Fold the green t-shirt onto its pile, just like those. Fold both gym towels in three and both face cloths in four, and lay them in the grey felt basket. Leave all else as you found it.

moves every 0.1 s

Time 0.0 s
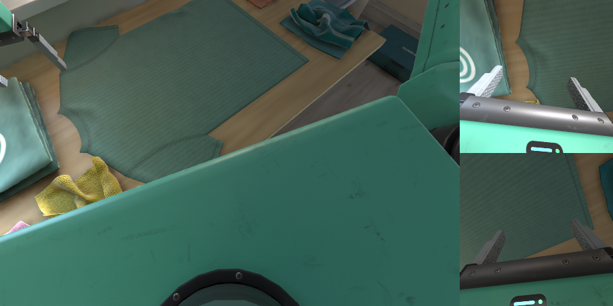C569 R510578386500600500594500535110e594534348 L394585325501600500593499536110e346541246 E479568

R500499499 L500499499
E510491
E534469
E562444
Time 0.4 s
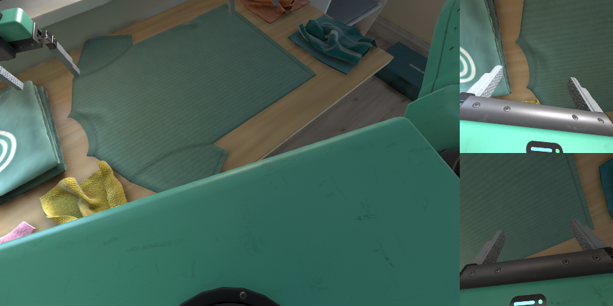C565 R522579383500600500596500528110e603535339 L402586332501600499596499528110e348542257 E483564

E577430
E571436
E546458
hold
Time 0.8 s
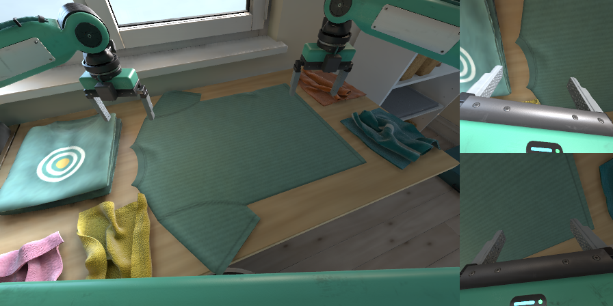C551 R563584368500600500600500501110e629541303 L433591352501600499600499501110e361548294 E499550

hold
hold
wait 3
E503500
E521498
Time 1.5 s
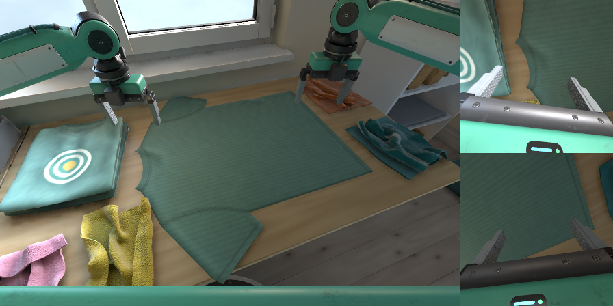C550 R565585366500600500600500499110e630541300 L436592353501600499600499499110e362548297 E500549

E551494
E584490
E610486
E623485
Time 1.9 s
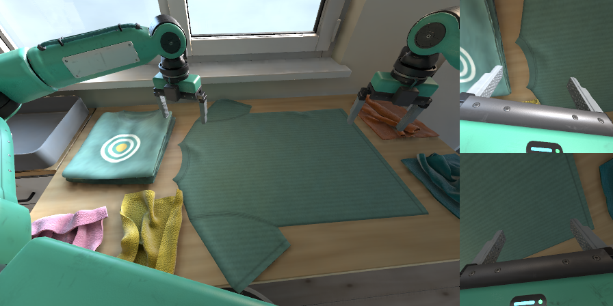C548 R596585346500600500597500475110e644542267 L467592364500600499597499475110e383549327 E514547

E618485
E597488
E562492
hold
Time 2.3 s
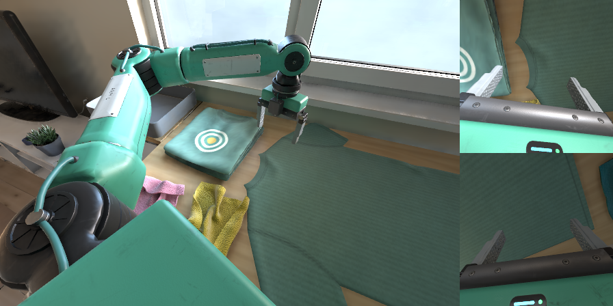C545 R643587282500600500572500431110e646543190 L539594361500600499572499431110e448550371 E543543

hold
hold
hold
hold
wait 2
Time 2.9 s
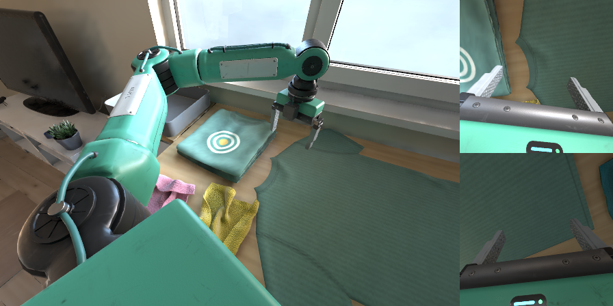C544 R645587276500600500569500428110e644544184 L545594359500600499569499428110e454550373 E546543

E490500
E469500
E440500
E410500
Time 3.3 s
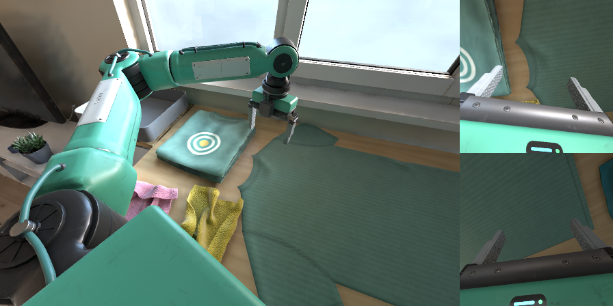C544 R635587299500600500580500440110e649544207 L523594365500600499580499440110e431550363 E537543

E383500
E362500
E348500
E342500
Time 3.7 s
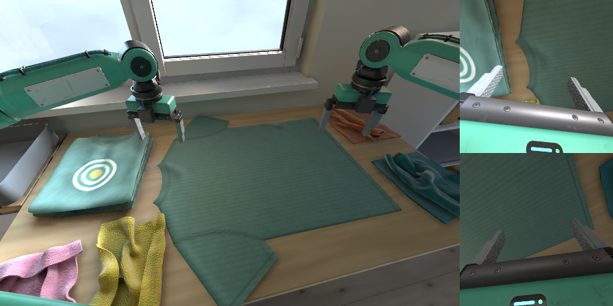C544 R569587363500600500600500496110e632544296 L439594353501600499600499496110e364550299 E502543

E344500
E354500
E372500
R501499499 E396500
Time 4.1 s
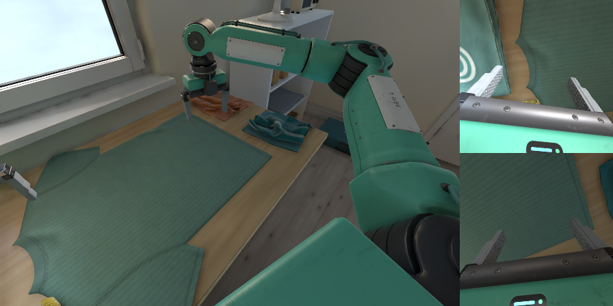C544 R475587378500600500583500556110e566544360 L376594293501600500583499556110e347550206 E466543

E426500
hold
hold
hold
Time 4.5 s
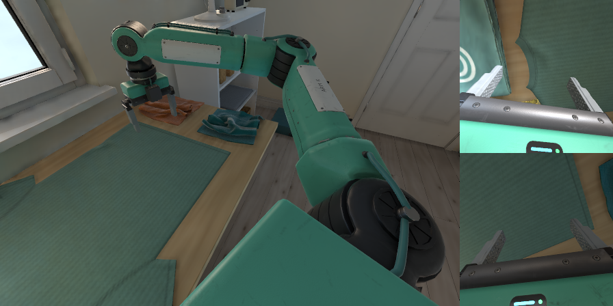C544 R446587370500600500571500571110e538544371 L365594268501600500571499571110e353550177 E455543

hold
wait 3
B500499501
B500494504
B501484509
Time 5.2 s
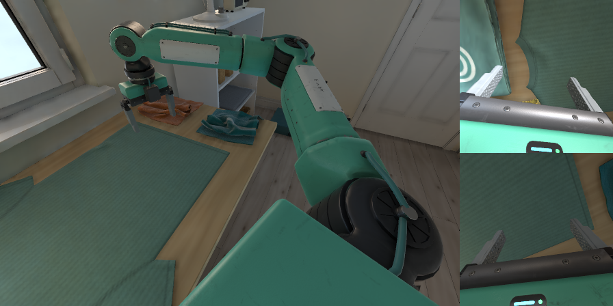C544 R445587370500600500571500571110e538544371 L365594268501600500570499571110e354550176 E454543

B502473515
B504463520
B504455525
B505447530
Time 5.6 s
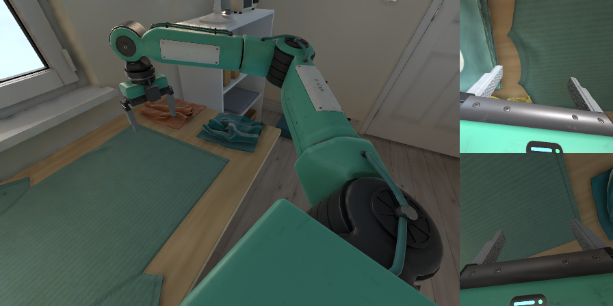C544 R446587370500600500571500571110e538544371 L365594268501600500570499571110e354550177 E454543

B506442533
B506438535
B506436536
B507436537
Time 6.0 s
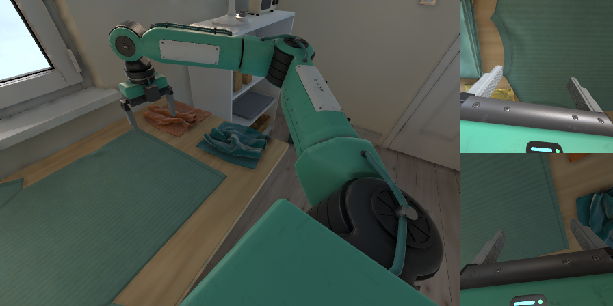C544 R445587370500600500571500571110e538544374 L365594268501600500570499571110e357550177 E454543

B507437536
B506440534
B505445531
B504452527
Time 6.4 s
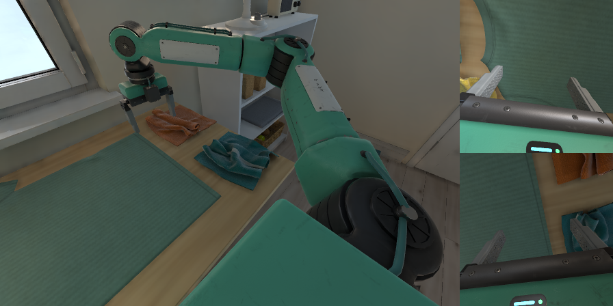C544 R445587370500600500571500571110e538544373 L364594268501600500570499571110e356550176 E454543

B504459523
B503468518
B502479512
B501490506
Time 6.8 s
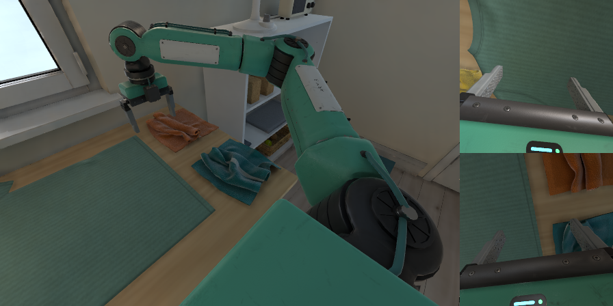C544 R445587370500600500571500571110e537543370 L364594267501600500570500571110e353550175 E454543

hold
hold
hold
hold
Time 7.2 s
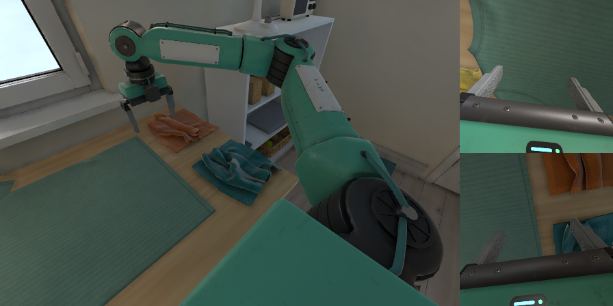C544 R445587370500600500571500571110e538544371 L365594268501600500570499571110e354550176 E454543

hold
hold
hold
Re498498500 Le500498501
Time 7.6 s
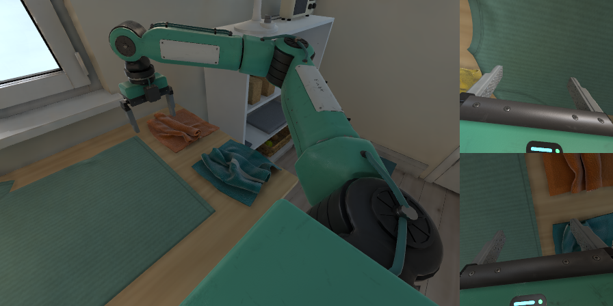C544 R445587370500600500571500571110e538544371 L365594268501600500570499571110e354550176 E454543

Re498496501 L501500499e500497501
R501500499e498496501 Le499496501
Re499495501 Le499494501
Re499494501 Le499494501
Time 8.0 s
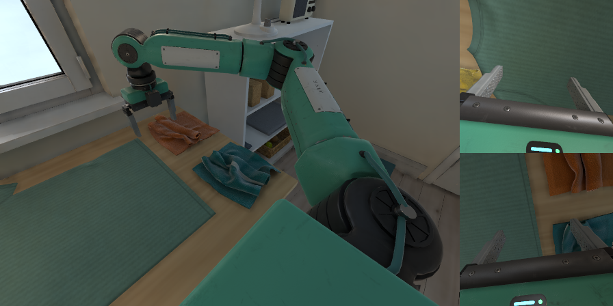C544 R445591370500600500571500571110e538545371 L365598268501600500570499571110e353552176 E454543

Re498493501 Le499493501
Re498493501 Le500492501
Re499492501 Le500490501
Re498491501 Le499490502
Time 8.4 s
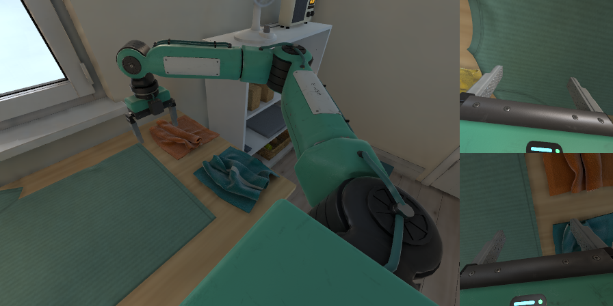C544 R445597370500600500571500571110e539547372 L365604268501600500570499571110e353553175 E454543

Re498489501 Le499489502
Re498489501 Le499489502
Re498489501 L500500500e500488502
Re498488501 Le500488502
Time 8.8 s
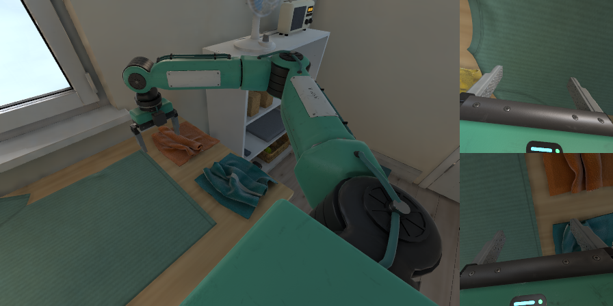C544 R446607370500600500571500571110e539552372 L365614268501600500570499571110e353558175 E454543

Re497488501 L501499500e500488502
Re497488501 Le500487502
R500499500e496487501 Le499486503
Re496487501 Le500488502
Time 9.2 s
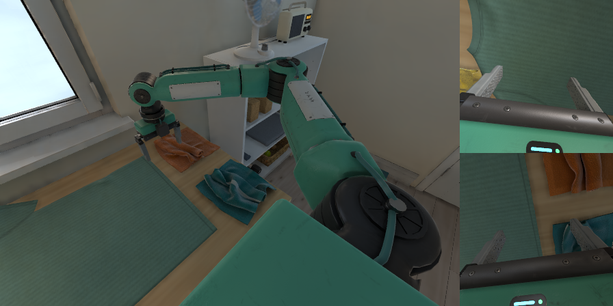C544 R445617370500600500571500571110e538556372 L365624268501600500570500571110e353562176 E454543

Re497488500 Le500487502
Re497491500 Le500489503
Re497492500 Le500491503
Re497491500 L501498500e500491503
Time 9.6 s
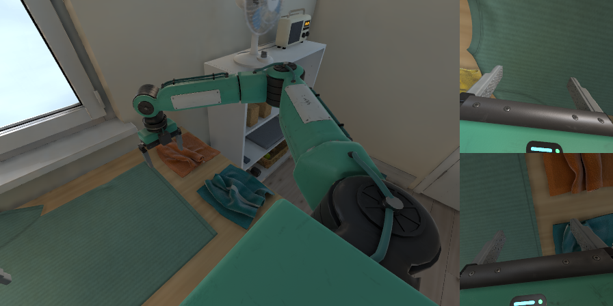C544 R445625370500600500571500571110e538559372 L365632268501600500570500571110e353565176 E454543

Re497491500 Le500490503
Re496490500 Le500490503
Re496491500 Le501490503
Re496490500 Le501489503
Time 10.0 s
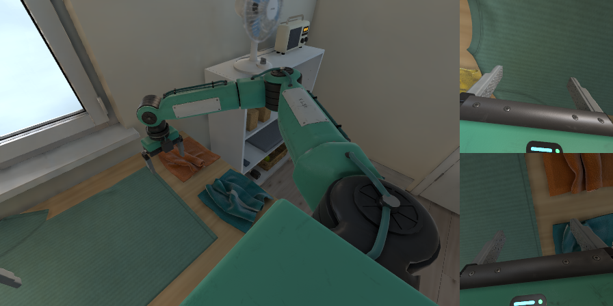C544 R445632370500600500571500571110e537561372 L365639268501600500570500571110e353567177 E454543

Re496489500 Le501488503
hold
R501499499e496494500 Le500494503
Re496494500 L500498500e500494503
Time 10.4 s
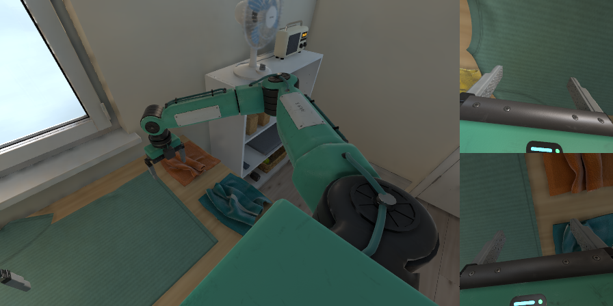C544 R446639370500600500571500571110e537565372 L365646268501600500570500571110e353570177 E454543

Re497495500 Le500495503
Re497498500 Le500498502
L501498499
hold
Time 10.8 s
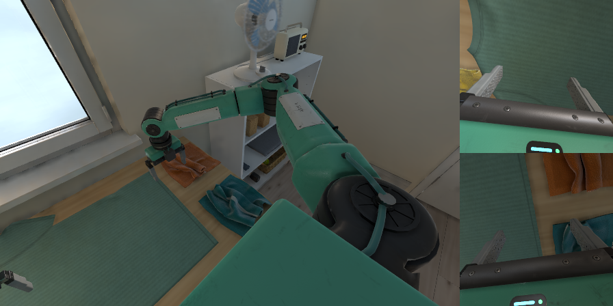C544 R446642370500600500571500571110e537566372 L365649268501600500570500571110e353571178 E454543

hold
hold
E511503
E537509
E571518
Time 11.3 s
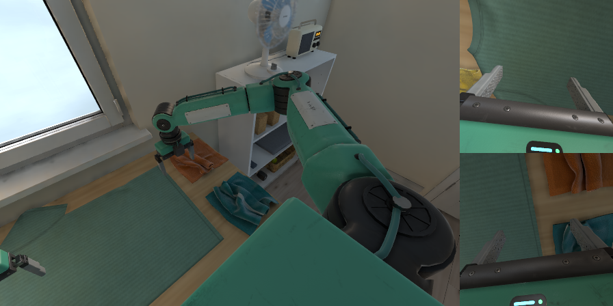C546 R458641374500600500576500564110e549565369 L369648279501600500576500565110e350571191 E459544

E601525
E620530
E622530
E607527
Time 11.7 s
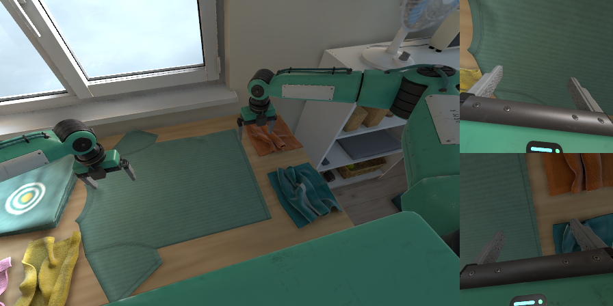C553 R535638377500600500598500519110e612562328 L411645337501600499598500520110e352568269 E488551

E577519
hold
hold
hold
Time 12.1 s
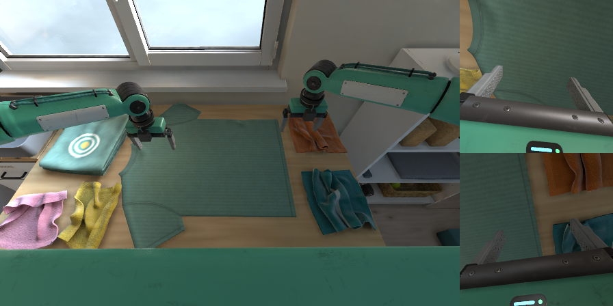C556 R565637367500600500600500499110e630561304 L435644353500600499600500500110e363567298 E500554

hold
hold
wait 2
R500499497 L501499497500499500500
R499500494501500500496 L501500494500498500496
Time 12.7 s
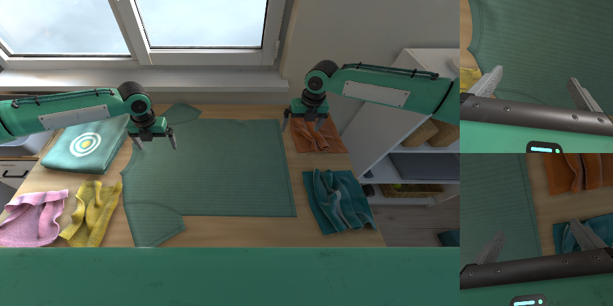C556 R565637366500600500600500499108e631561303 L436644353500600499600500500110e363567299 E500554

R499501490 L501500490500497500500
R498502485501500500495 L501500486500495500492
R497503481502500500500 L501501482500493500500
R497504477502500500493 L502502478500492500494
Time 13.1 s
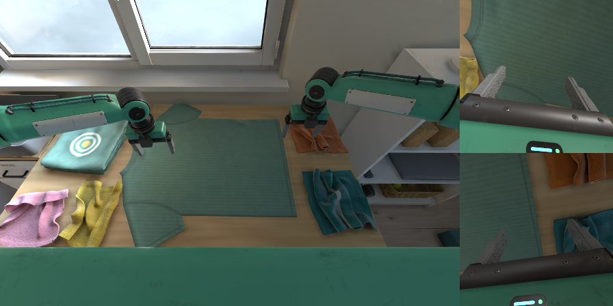C556 R564638361500600502600500499101e633561301 L436644348500600499600500507101e361567296 E500554

R496505472502500500500 L503502474500490500500
R496507468503500500492 L503503470500488500491
R495508465503500500500e509502489 L503504467500486500500e491501489
R494508463503500500492e509502490 L503505465500485500493e492501489
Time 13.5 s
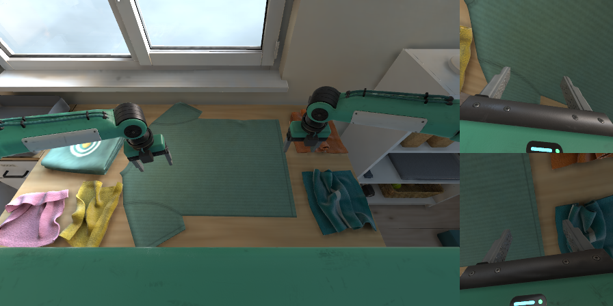C556 R562642348500600506600500499086e638563296 L437647335500600499597500526086e358569292 E500554

R494509463504500500500e508504490 L504506464500484500500
R494511463504500500493 L504507464500484500492
R495510465504500500500 L503507466500484500500
R495511466504500500493 L503507468500483500494
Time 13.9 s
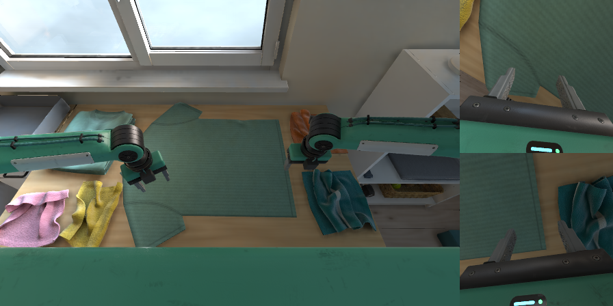C556 R559647330500599513600500499064e642566291 L439650318500600500586500551065e355572287 E500554

R496511467503500500500 L503507469500483500500
R496510470503500500494 L503508471500484499494
R496511472504500500500 L503509473500484499500
R496512474504500500495e500509497 L503509474500483500494e499507496
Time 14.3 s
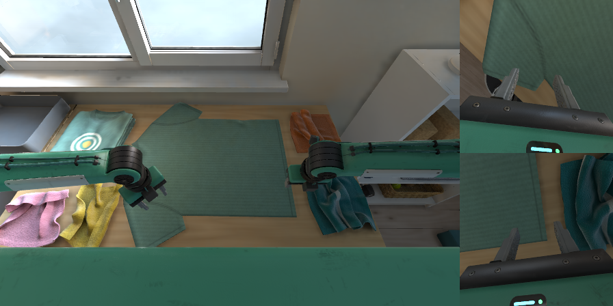C556 R557652317500598519600500499053e643571288 L440654305501600500570500572053e353576283 E500554

R496511476504500500500 L503509476500483500500
R496511478504500500496 L502509478500484500496
R497511480504500500500 L502510480500483500500
R498511483504500500496 L503510482500483500496
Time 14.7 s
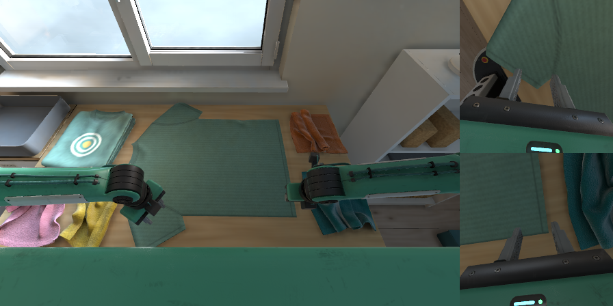C556 R555657309500597524600500499049e643576286 L441658297500600500552500586049e352580280 E500554

R498512485504500500500 L502510484500484500500
R498512488504500500497 L502510486500484500497
R498512490504500500500 L502510488500483500500
R499512492504500500500 L502511489500484500500e502508499
